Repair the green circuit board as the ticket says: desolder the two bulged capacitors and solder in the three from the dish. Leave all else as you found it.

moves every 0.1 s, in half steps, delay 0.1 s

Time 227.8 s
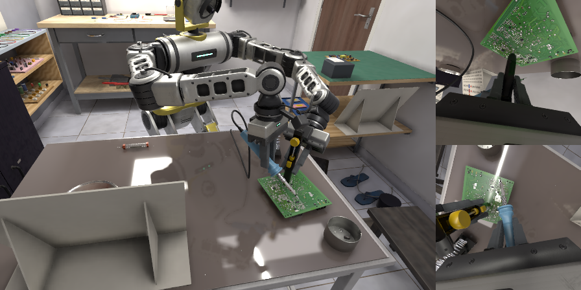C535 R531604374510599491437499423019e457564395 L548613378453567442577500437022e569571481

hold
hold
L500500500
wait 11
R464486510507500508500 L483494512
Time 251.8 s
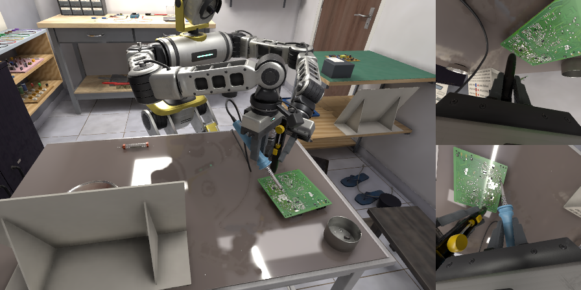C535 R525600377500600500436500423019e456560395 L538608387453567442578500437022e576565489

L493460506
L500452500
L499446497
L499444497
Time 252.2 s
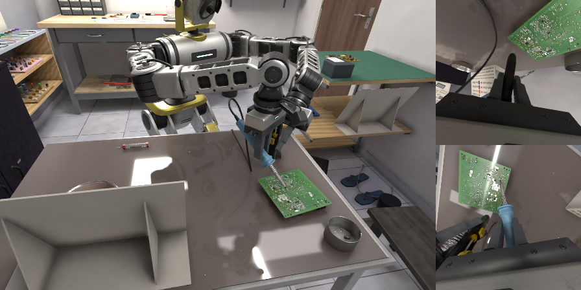C535 R527599377501600500436501423019e458560395 L536600388453568443577500436022e577560490

R498510499498500504500 L498446499
L498462499
L500484500
L501518498
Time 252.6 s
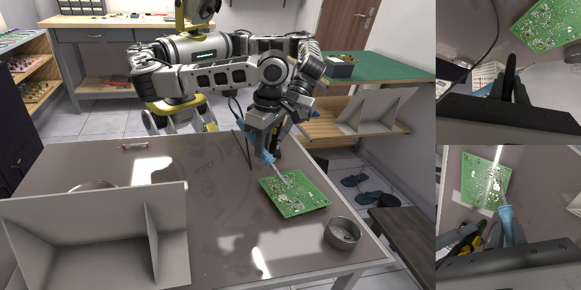C535 R527598377503600501437503423019e458559395 L536594388454568443577500437022e576556490

L500546500
L501566503499500502500
R495502502 L501574503
R475500506 L501548503
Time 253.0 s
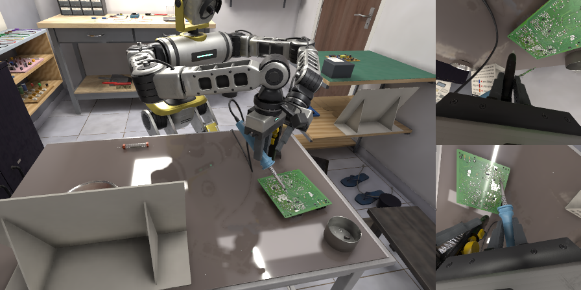C535 R526600377500600500436500423019e459560395 L536603388452566442577500436022e577561490

R459502512
R465508523499500497500
R482520534496500494500 L503502499
R500530542494500493500 L517508488
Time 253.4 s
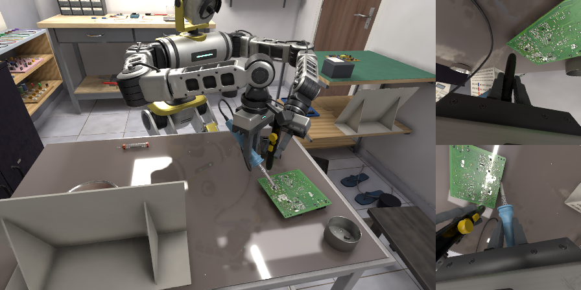C535 R520601381502600498436500423019e450562393 L536607388453566442577500436022e577564490

R511536547493500490500 L529514476
R516538550492500489500 L536516470
R514536542493500490500 L536514470
R510530522 L536514470
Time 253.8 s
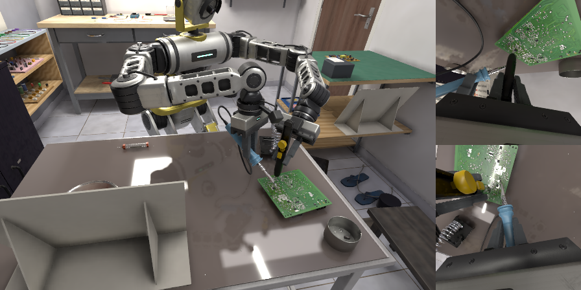C535 R522609391509599492436500423019e446566392 L543610383452567443577500436022e574567487

R506522505499500497500 L533514471
R503512499 L521510483
hold
hold
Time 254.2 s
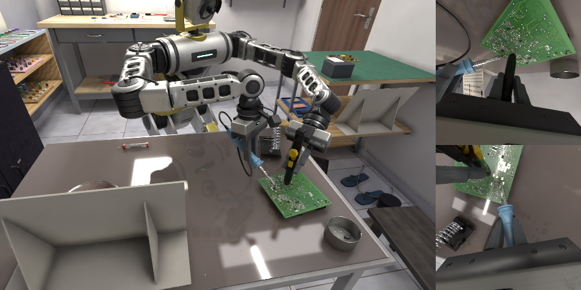C535 R523614392511599491436500423019e446569392 L548613378452566443577500436022e569571482

hold
R500508500 L500504500
R502516501501500503500 L500510500
R500514500 L500512500
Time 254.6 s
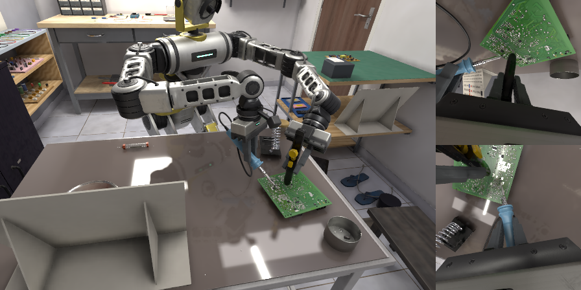C535 R523615393510599491436500423019e446569392 L548613378453567442577500436022e569571482

L502510501
L502506501
hold
hold
L500504500
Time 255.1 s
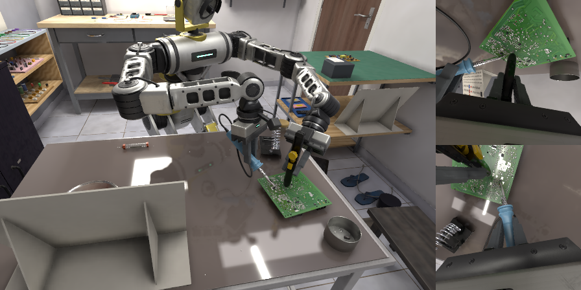C535 R523616392511599491437500423019e446570392 L548615378452566442577500436022e569572482

hold
hold
hold
hold
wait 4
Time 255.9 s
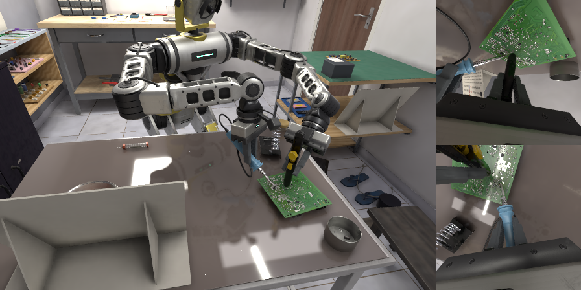C535 R523616393511599491437500423019e446570392 L548615378452566442577500436022e569572482

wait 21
R498480475 L494496499
R501458445 L485490495
R520446430 L473490487
R536452428 L467496485
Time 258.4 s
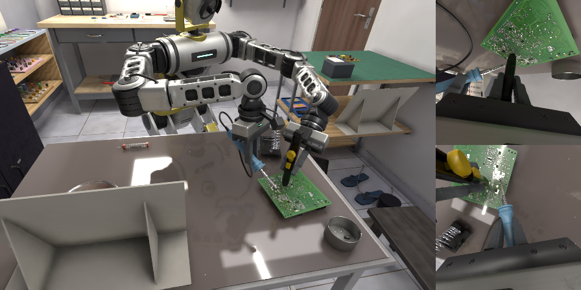C535 R524610385509599492436500423019e447567392 L546613377453567442577500436022e569571481

R541468446 L478508490
R535484472 L493514497
R528494498 L500510500
R519498511
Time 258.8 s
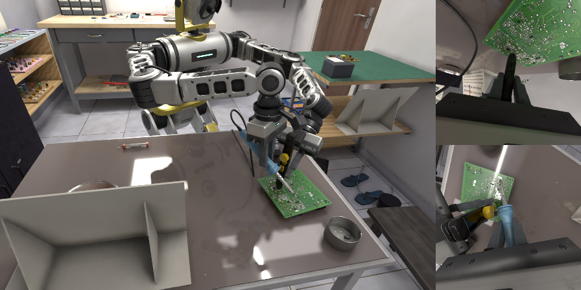C535 R531604375509599492436500423019e456563394 L542615376453566442577500437022e566572479

R510500511
L500504500501500498500
hold
R503500504
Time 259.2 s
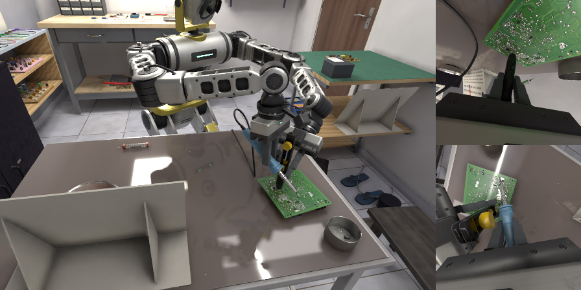C535 R533604376509599491436499423019e458563395 L542615376453566442577500437022e567572479

R496500494
R489500486 L500504500
R487500485 L509496504
R490500489 L520486509
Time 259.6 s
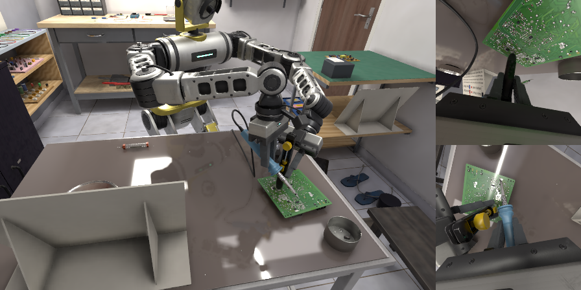C535 R531604374510599492437500423019e457563395 L542614376453567442577500437022e567572479

L528486511
L527494513
L516500508
L505500503
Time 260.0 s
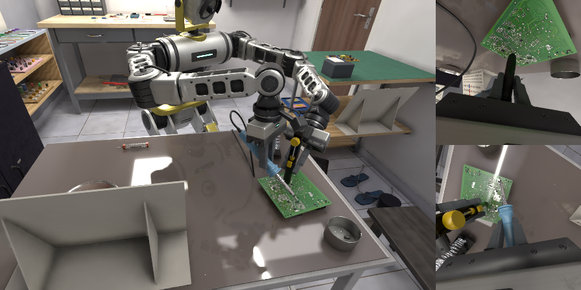C535 R530604373510599492437500423019e456563394 L548613378453567442577500437022e569571481

hold
hold
R482500476 L498476504
R462500458499500497500 L497454512500502500500
R441504466497496492500 L491456529500506500500
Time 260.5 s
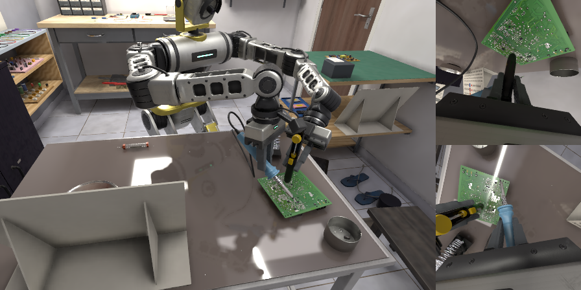C535 R528604370510599492436500423019e455563394 L548609379453567442577500436022e570570482

R427510486493492488500 L484472548500510500500
R412516503491490482500 L479478559500512500500
R405516515490488478500 L477480562502512501500
R400518520490488478500 L479480563502512501500
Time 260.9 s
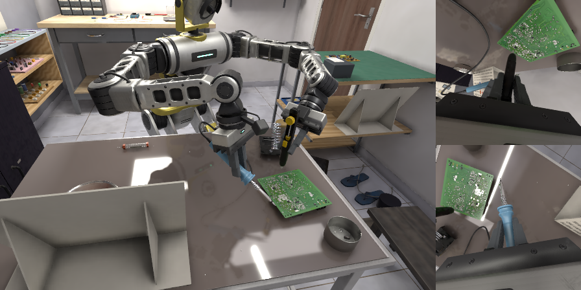C535 R510607368522597486442501419019e434567391 L544603390449567446572499431022e577565490

R400518520490488478500 L479480563499514502500
R401518518490486478500 L479478563499514502500
R400516520489486477500 L480480557500512500500
R402516520489488477500 L487488536
